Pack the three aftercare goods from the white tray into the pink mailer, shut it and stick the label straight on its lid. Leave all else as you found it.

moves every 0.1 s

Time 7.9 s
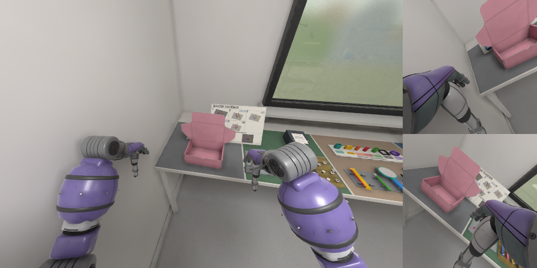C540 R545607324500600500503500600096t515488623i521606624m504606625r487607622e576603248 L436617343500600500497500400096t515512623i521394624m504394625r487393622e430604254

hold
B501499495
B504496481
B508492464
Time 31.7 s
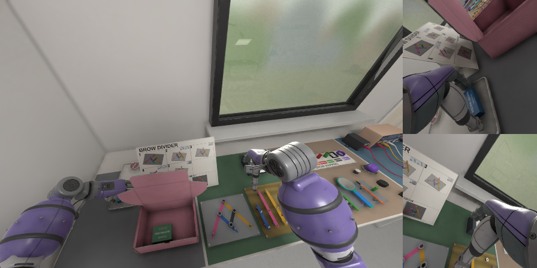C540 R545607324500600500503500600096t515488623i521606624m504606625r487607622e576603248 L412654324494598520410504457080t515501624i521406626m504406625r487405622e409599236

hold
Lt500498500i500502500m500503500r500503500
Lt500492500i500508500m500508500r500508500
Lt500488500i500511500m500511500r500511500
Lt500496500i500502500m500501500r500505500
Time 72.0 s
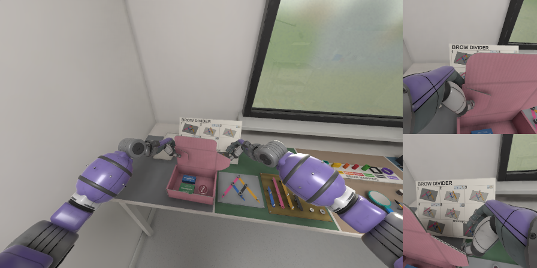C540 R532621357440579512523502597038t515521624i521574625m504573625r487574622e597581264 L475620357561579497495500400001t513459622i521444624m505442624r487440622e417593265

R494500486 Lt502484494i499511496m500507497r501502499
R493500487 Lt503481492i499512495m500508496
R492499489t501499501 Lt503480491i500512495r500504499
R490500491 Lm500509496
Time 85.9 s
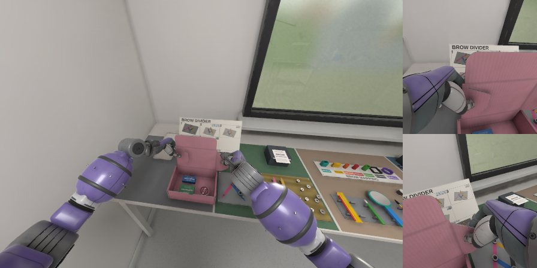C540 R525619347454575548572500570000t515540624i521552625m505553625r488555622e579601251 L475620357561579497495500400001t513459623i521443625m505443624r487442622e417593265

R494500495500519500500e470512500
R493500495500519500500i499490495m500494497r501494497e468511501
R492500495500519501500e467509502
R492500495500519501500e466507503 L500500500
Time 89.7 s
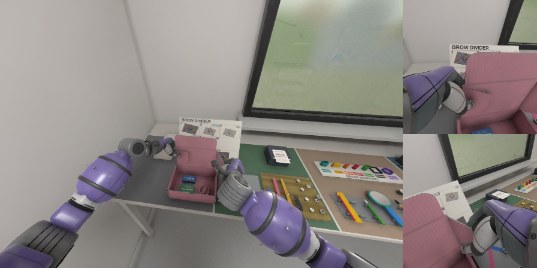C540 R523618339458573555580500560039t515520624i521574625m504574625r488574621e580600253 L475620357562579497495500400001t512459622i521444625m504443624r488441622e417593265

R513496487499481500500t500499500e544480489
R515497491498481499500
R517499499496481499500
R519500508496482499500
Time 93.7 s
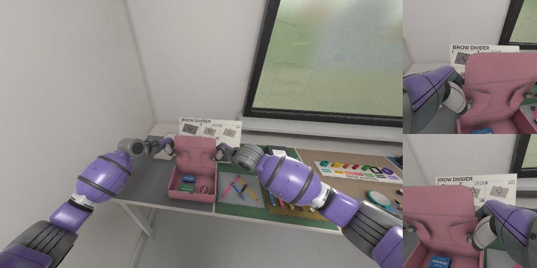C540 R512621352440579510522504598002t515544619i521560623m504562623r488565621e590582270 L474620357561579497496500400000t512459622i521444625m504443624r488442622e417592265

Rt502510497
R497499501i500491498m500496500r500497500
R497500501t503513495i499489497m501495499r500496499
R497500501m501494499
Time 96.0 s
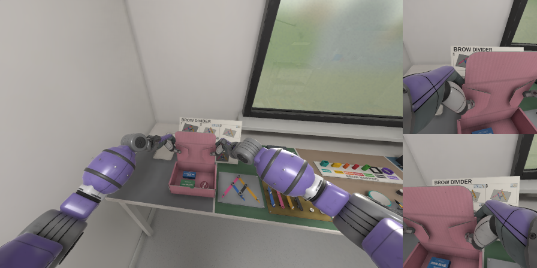C540 R513620359439579510521504598000t515544621i521558624m504560624r487560621e587580274 L474620364561579497495500400000t513458622i522444625m504443624r488443622e420591270

Rt503517492m500492496
L501500500
hold
Lt503479491m500508496r500502499
R500501500 L500500500t503481491i498512495
R501501501t502513495i499491497m501494498r500499500 L499500500499500500500t502486494i498508496m500506497r500501500
R502501501499499500500t501505498i500497499m500498499r501500500 L498500501498499500500t501495498i500503499m500502499
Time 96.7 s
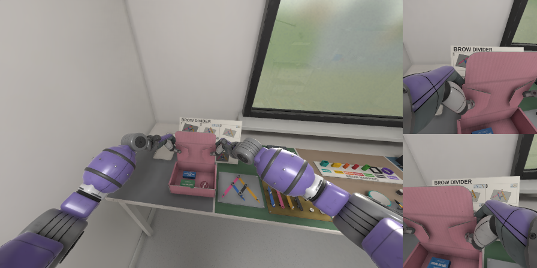C540 R513620360439579510521504598000t515543621i521558624m504560624r487560621e587580274 L474620364561579497495500400000t513459622i521444625m504443624r487442622e420591270

R504500501t500499500i500501500m500501500r500501500 L496500502t500501500i501500500m501500500r500499500
R506501501t500499500i500501500r500502500 L495500502498498501500t500501500i501499500m501499500r500499500
R507501501t499501500i500499500m500499500r499500500 L494500502498498501500
R507500501500499500500t499501499i500499499m500500499r500501500 L493500501498499500500i500499500m500499500r500499500
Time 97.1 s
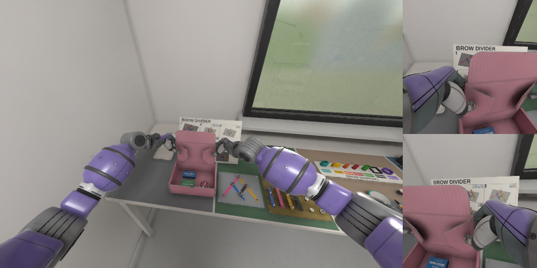C540 R515621360439579509520505598007t515540622i521561625m504562625r487561621e588579274 L472620365561579496498496400007t513463623i522441625m505440624r487441622e420590271

R506500500t499500499i500501499m500502499r500503500 L493500501t500500499i500498500m500498499r500497500
R505500499t500490500i500509499m500509499r500509500 L493500500t500509500i500491500m499491500r500491499
R505500498t500492501i500506500m500505500r500503500 L494500499t501507501i499495500m499495500r500496500
R507500498t501484502i500510501m500508501r500506500 L492500499t502511501i499493500m499492501r500493500
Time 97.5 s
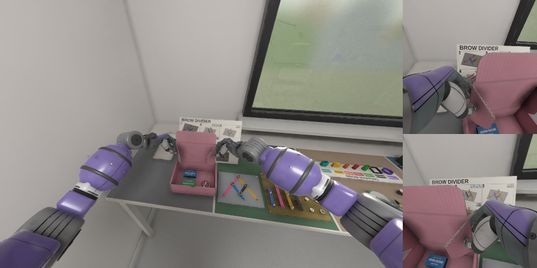C540 R517621359439579508519505598020t514533622i521567624m504568624r487567621e590579273 L470620365561579495498496400019t513468623i522435625m504434624r487435622e418589271

R508500497t501485502i500504501m500503501r500504500 L489500499t502509501i499494500m500494501r500493500
R513500496500499499500t501489502 L484498499501499501500m500496501
R517500495t500498500 L482494497502499502500
R517500492501496497500t500502500 L487485493506498504500
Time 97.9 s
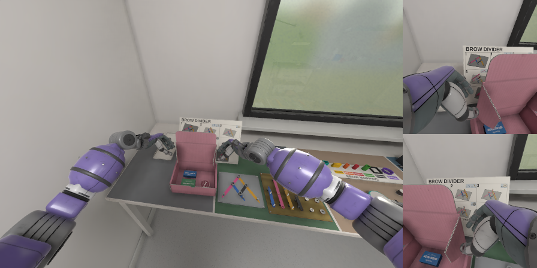C540 R522621358440579508519504598037t515520624i521571625m504571625r487571621e594577271 L463619364560580497499497400033t515477624i521429625m504429625r487428622e415588269

R513501488502492495500t500504500i500499500m500499500 L495477487509497507500
R507502484503489493500t500506500i500498500e514488496 L506468482512496509500
R502504481503486491500t500502500i500499500m500499500r500499500 L515461480514496510500i500501500r500501500
R499504479504485491500t500503499i500499500r500497500 L524461479515496511500
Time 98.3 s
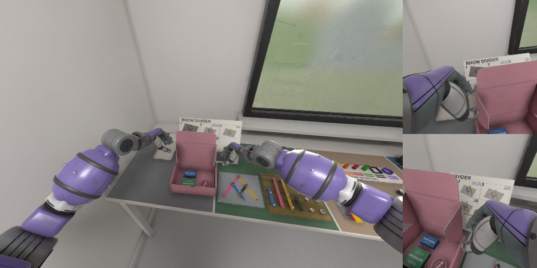C540 R526622350449586502501498600030t515525624i521569625m504570625r487571621e600573269 L465604357548586517504517402033t515477624i521429625m504429625r487429622e409590262

R498505478504484491500t501511498i499494499m500496500r500495500 L530464481515497511500t500499500
R497507478504484490500t500503500i500496500r500497500 L537470485516497510500m500501500
R496506480505484490500t499501501i500497500m500496500r500496500 L541476490516498510500
R495507481504485491500t499499501i500498501m500496500r500497500 L541485496517499509500
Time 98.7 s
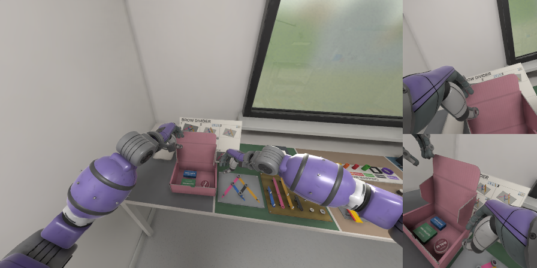C540 R525625341462592497477493597022t515529624i521565625m504566625r487566621e603571267 L481592352533586539504540409032t515476624i521430625m504430625r487429622e417595261

R495507482504485491500t500505499i500498500m500499500 L536491501517500508500
R494507483504484490500t500501500i500499500m500499500 L531497504518500508500e523511498
R492506485504485490500t500505499i500497499m500499500 L526500507518501508500
R491507486504485490500t501513496i500492498m501496499 L522503509518501507500
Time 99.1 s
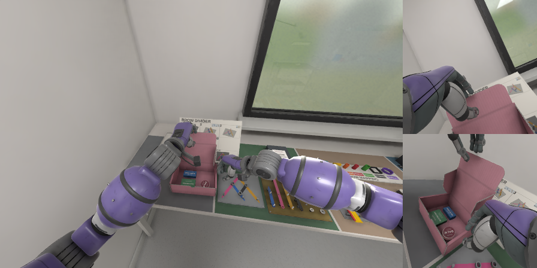C540 R523628334476597496455492589015t515533623i521562625m504564625r487564621e603569268 L493591355524576560497563422031t515476624i521430625m504430625r487429622e428600261

R491507487503484491500t500501500i500499500m501500500 L518504510518501507500
R491506488503484491500t501505498i500497499m500498499 L516504511518502506500
R490505489503485490500t499491503i500504502m500501501 L513505511516502506500
R491505490503485490500i500503501 L508505509512501505500
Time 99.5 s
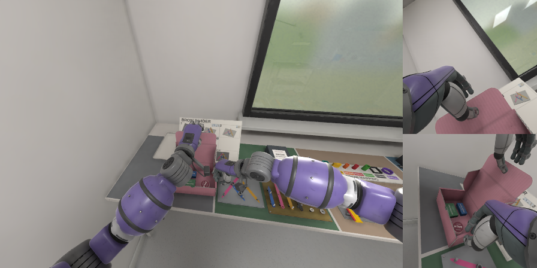C540 R519631329491600498435496576012t515535623i521561625m504563625r487564621e601568271 L499592360519561577489579440031t515476624i521430625m504430625r487429622e435604258

R492503493503486491500 L505503507508501503500
R494503495502490494500 L502502504504501501500
R496502496501494496500e497495506
R499501498500497498500
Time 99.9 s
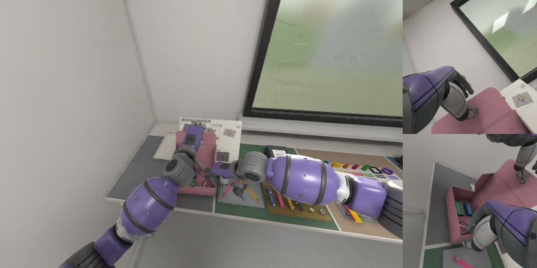C540 R518632327500600500425500566018t515531625i521563625m504564625r487564621e599567274 L500593362519557580487582444031t515476624i521430625m504430625r487429622e438605257

hold
R500500500
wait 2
R500502501 L501502502
R501504501 L501504503500499500500
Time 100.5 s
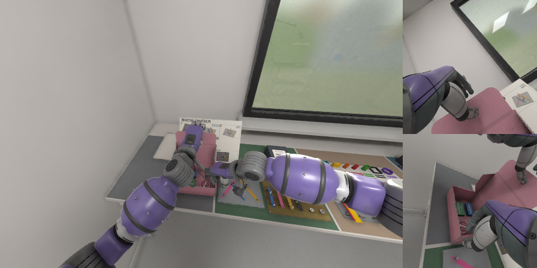C540 R518632327500600500425500566018t515531625i521563625m504564625r487564621e599566275 L500593362519558580487582444031t515476624i521430625m504430625r487429622e438605257

R501507502500499500500 L501508505
R502510503 L502511505501499500500
R502511503 L501513503502499500500e506503497
R502511502 L501513501503500499500e503503495
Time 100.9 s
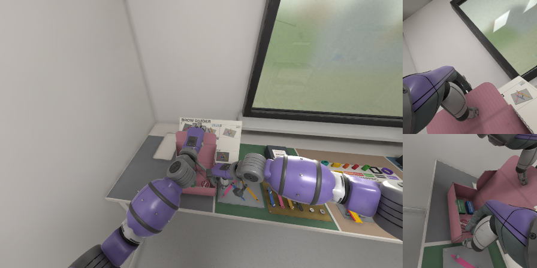C540 R518636328500600499424501565018t515531625i521563625m504564625r487564621e598568275 L501597364518557580488582445031t515476624i521430625m504430625r487429622e441606256

R501509501 L499511498504500499500e505505490
R500507501 L500509496506500499500e509506486
R500505500 L500509496508500498500i500501500e509506486
R501505499m499501501 L500509497508500498500t500501500e506504490
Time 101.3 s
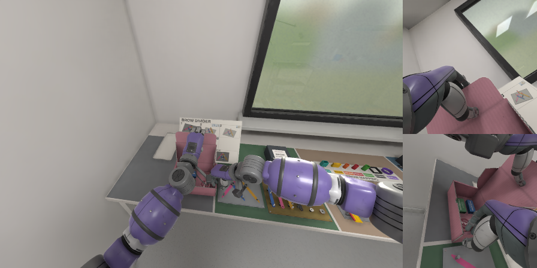C540 R518638329500600500424500565017t515531625i521563625m504562624r487564621e597569275 L501600363519548586490588453033t515476624i521426626m504430625r487429622e444608251

L500509498508499499500i500505500e501502496
R502505499m499502502 L501508499507500499500t500498500i499503499m500503500r500503500e497500500
Rm500503502 L501507499505501499500t500496500i499506499m500502500r500505500e495499502
L500505498504501499500t501488498i499511498m500503499
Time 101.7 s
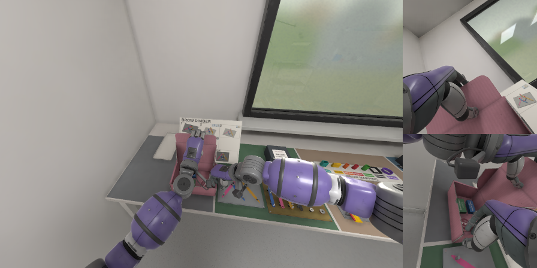C540 R518638329500600500424499565017t515531625i521563625m504561624r487564621e597569275 L501602362520539590492592462034t515475624i521422626m504432625r487430622e444608250

Rm500504503 L500504497t502481495i500517497m500504498r501504499
L500505497t502480494i500517497m500504498r501504499e494499501
Rm500505503 L500505496i500516497m500504499r500505499e494500500
Rm500505503 L500505496t501490497i500516498r500505499e495500498
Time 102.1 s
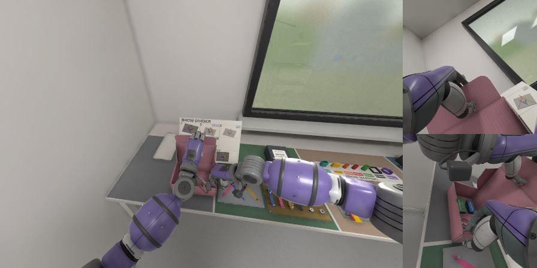C540 R518638329500600501424499565017t515531625i521563625m504562624r487564621e597569275 L501602360520537591492593464016t516463621i521427624m504436623r488434621e441608250

L500505496t500494499i500515498r500505499e496500498
Rm499505504 L500506496501500500500t500496499r500505499
Rm499506504 L500507497503499500500
L500508498504500500500
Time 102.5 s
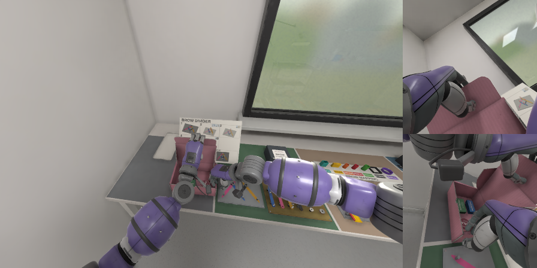C540 R518638329500600501424499565017t515531625i521563625m504562625r487564621e597569275 L501602358520535592493594466013t516461621i521430625m504438623r487437621e440608249

L500510499504500500500
Rm500507503 L500512500505500499500
L500514501506500499500t500494499i499514497m500503500r501503499
Rm500508504 L500516501507500499500r500500501
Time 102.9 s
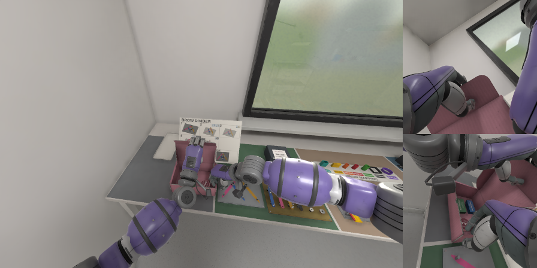C540 R518638329500600501424499565017t515531625i521563625m504562625r487564621e597569275 L501604357521528594495596473006t516457620i521436624m504438623r488440620e438607252

L500517502507500499500m500504500
L500518502508500499500t500497499i500508498m500504499r500501500
Rm499508504 L500520503507500499500t501494498i500508499
L500520503506500499500i500508498m501506498
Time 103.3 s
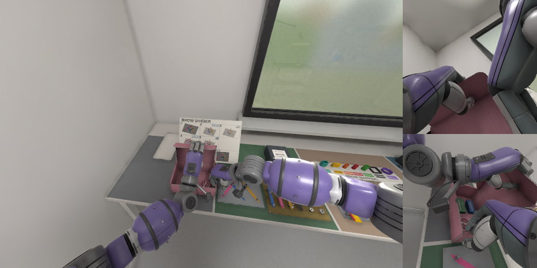C540 R518638329500600501424499565017t515531625i521563625m504562625r487564621e597569275 L501609357521515597497599485000t516453619i521437624m504438624r488438621e439606257

Rm499509504 L500519502504500499500r500502499
hold
Lr500503499
Lt501496498r500502499
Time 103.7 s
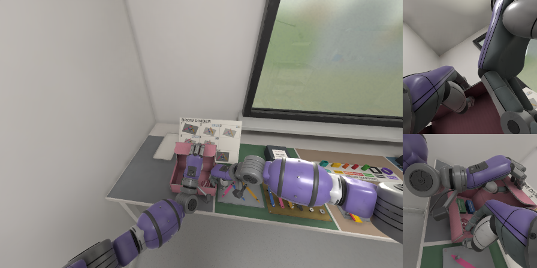C540 R518638329500600501424499565017t515531625i521563625m504562625r487564621e597569275 L501612357521510597498600490000t517452619i521437624m504437625r487437621e442605259

R500501501500500500500m500510503 L500501501500500500500
hold
Lm500507498
Lt500495498m500507498
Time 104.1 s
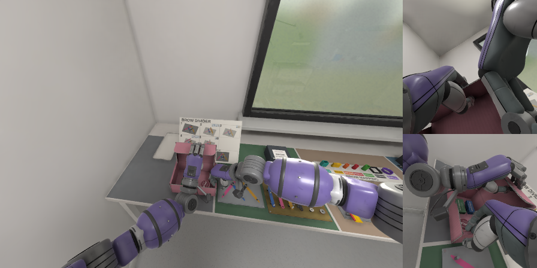C540 R518638329499600501424499565019t515531625i521563625m504566626r487564621e598569274 L501611357521509597498600491000t517452619i521438624m504438625r487437621e441605259

Rm499505502 L500504501
Rm499504502 Lm500508498
Rm499503501
Rm500502501
Lt501494497
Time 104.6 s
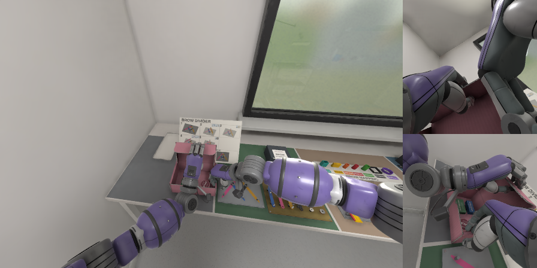C540 R518638329499600501424499565019t515531625i521563625m504566626r487564621e598569275 L501611357522509597498600491000t516452619i521438624m504438626r487437621e441605259

Rm500501501 L500504501t501497499i500507499m500507498r500501500
Lt500499500i500505499m500506498
Rm500500501 L500503501i500503499m500503499r501500500
R501503500m500500501 L500502500t500499500i500500499m500501500r500500499
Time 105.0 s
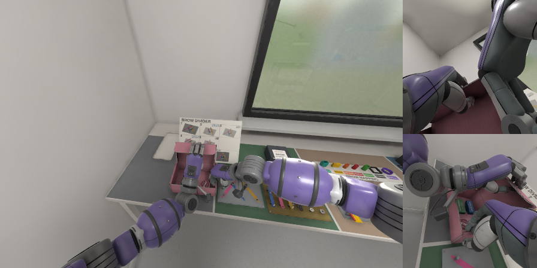C540 R518638329499600501424499565019t515531625i521563625m504566626r487564621e598569274 L501611357522509597498600491000t516452620i521438625m504438626r487437621e441605259

Rm501500500 L499502498498500500500t500499500m501500500
L499501495t500501500i500500499m500500499r500499500
Rm500500499 L498500492497500501500t500503500i499500500m500499500r500499500
Rm500499500 L497500490497499501500i500499500r500498500
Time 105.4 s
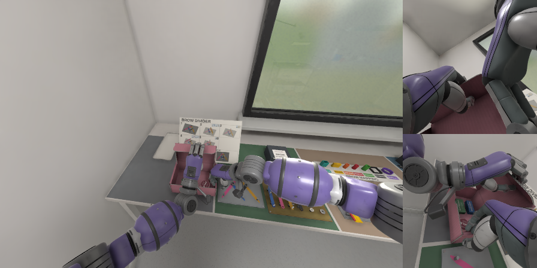C540 R518638329499600501424499565019t515531625i521563625m505565626r487564621e598569274 L501610355522511597498599490002t516452620i521435624m504435626r487435621e439606256

Rm499499500 L497502490t500504500i500498500m500497500r500496500
Rm500498500 L497504493499500500500i500498500m500497499
L498508497500500500500
L499512501i500501499
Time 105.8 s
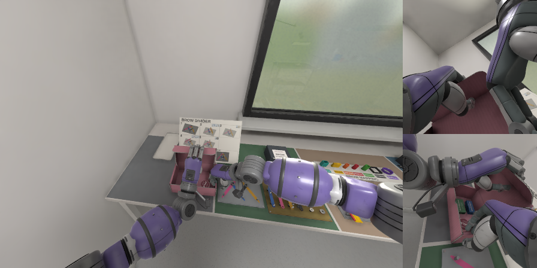C540 R518638329499600501424499565018t515531625i521563625m504564626r487564621e597569274 L500611352521513597497599488012t516456620i521430625m504430626r487430621e437606253

Rm500498500 L500514504501500499500r500502500
L500514506i500505499m501504499
R500502500 L500513507i500506499m501506498r500505499
L500512506i499508499m500508498r500506499
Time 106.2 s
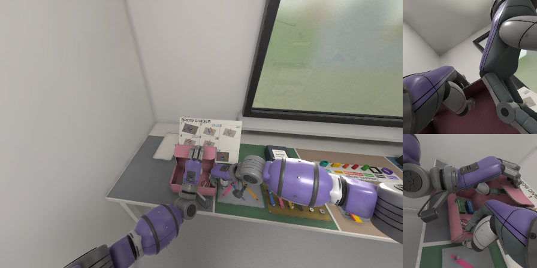C540 R518638329499600501424499565018t515531625i521563625m504563626r487564621e597569275 L500614353522510597498599490015t516456620i522427625m504427626r487428622e440606257

Rm500499500 L499511504i499509498m500509498r500507498
Li499509498m500511497r500508498
Li500510498m500513497
Li500510498m500514497r500509498
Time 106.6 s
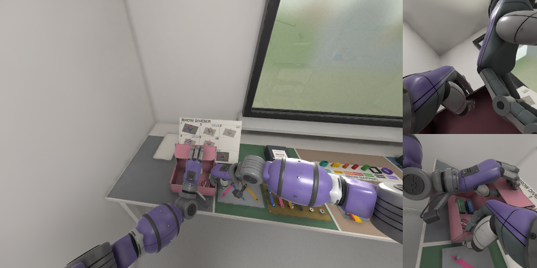C540 R518638329499600501424499565017t515530625i521563625m504563625r487564621e597569275 L500615354522510597498600491014t516457620i521429625m504426627r487429622e441606257

Rm500500499 Li500511498m500515496r501509498
L499507501m500516496r501510498
L499506500i499511497m501517495r501510497
L499504499t499509503i499508499r501508498
Rm500500501 L498502497t499513504i500506499m501516495r501506498
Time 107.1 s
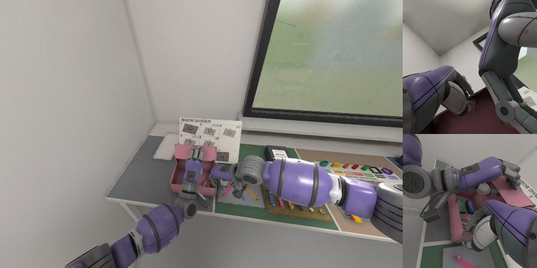C540 R518638329499600501424499565017t515530625i521563625m504563624r487564621e597569275 L500615354521510597498600491011t516457620i521433624m504429627r487432621e440606257

L499499495t499514504i500502500m500514495r501503499
L499497494t500510502i500499500m500513494r501501499
Rm500501501 L499496494498500500500t500508501i500496501m500510495r500497500
R501500501 L499496494497500501500i500494500m500507495r500496501
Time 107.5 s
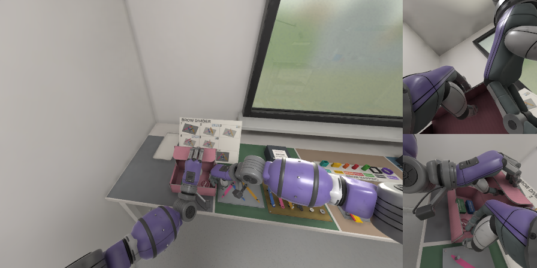C540 R518638329499600501424499565017t515530625i521563625m504562625r487564621e597569274 L500612351522512597498599489023t515473624i521433625m504436624r488434620e438606254

R504497502t500501500i500499500r500499500 L498497492496500501500t500505500i500492500m500503497r500492501
R509493503 L498499490496500500500i500495500m500501498r500495501
R515489507t500505500i500496500m500496500r500496500 L498502487497499500500t500504500i500495501m500497500r500495501
R522487514500501500500t501506498i500498499m500498499r500495500 L498504484497499501500i500499501m500496501r499498501
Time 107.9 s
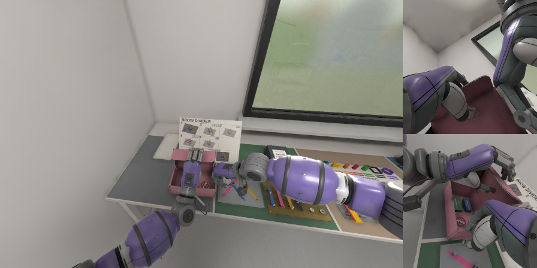C540 R521636329500600501424499565016t515531625i521562625m504563625r487563621e600566274 L499611347521516596497599484032t515477624i521426625m504436622r488428621e434607249

R524488522500503500500t501511497i500495499m500496499r500495500 L498507482496500501500t500504500i500499500m500494501r500497500
R520491528500504501500t502517494i499491497m500495498 L498510481496500501500m500495501r500498500e495503480
R514494534500506501500t499497501i500501501m500499501r500499500 L498512480496500501500t500504500i500498500m500495501r500497500
R509495538500507501500t499496503i500499502m500497501r500498500 L498513480495500501500m500497500
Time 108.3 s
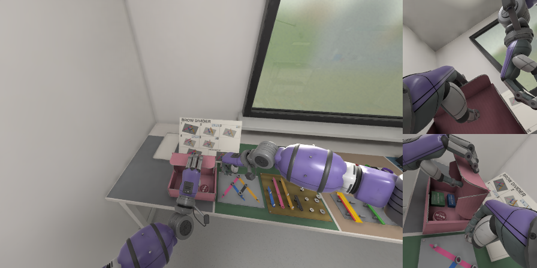C540 R530631342499600501428498569000t516544621i520556624m504557624r487558621e600562275 L498615338521522595495597478043t515482624i521423625m504424625r488424622e432608241

R504495539501507500500t499495502i500501501m500501501r500496500 L498515480495500501500t500504500i500498500m500497500r500497500
R499496536501507500500t500497501i500499500m500499500r500499500 L498517481495500501500i500499500r500498500
R488497531501506500500t500504500i500495500m500495500r500496500e477499519 L498518482494500501500t500504500i500498500m500498500r500496500
R473500522501504500500m500495500r500496500 L498517484494500501500m500499500
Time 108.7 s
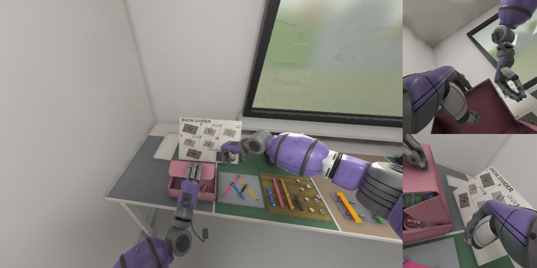C540 R529629357498600501435498576004t515538624i521556626m504556625r487555621e592562283 L497621330520530593494596471053t515485624i521418626m504418625r487419622e430609234

R460502515i500494500m500495500 L499516487495500501500r500497499
R453504510t500503499i500495498m500498499 L499513491496500501500
R454506508t501512496i499491497m500496499 L499508496m500503500r500501500
R459509506t502520492i499487495m500494497 L500505499498500500500m500504500
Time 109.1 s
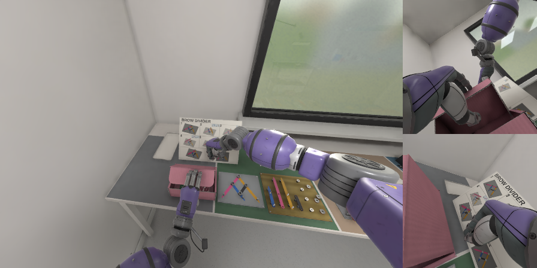C540 R511630362498600502436498577000t514542624i521551626m504551625r487551621e577565290 L497626326520534592493594467057t515487624i521417626m504415625r487417621e429609231

R468509505t502513495i499491496m500496498 Li500503499m500505500
R479507504t501503499i500496498m500499500e481501506 L500501501m500506500
R488504502t501501499i500497499
Lm500506500
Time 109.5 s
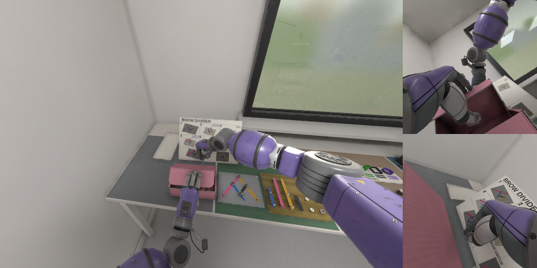C540 R501633363498600502436497577000t514543624i521552626m504550625r487551621e568566293 L497626325520535592493594466055t515487624i521419625m504416625r488418622e429609230

Ri500497499
Li500500501m500506499
Li500499501
Lm500506499
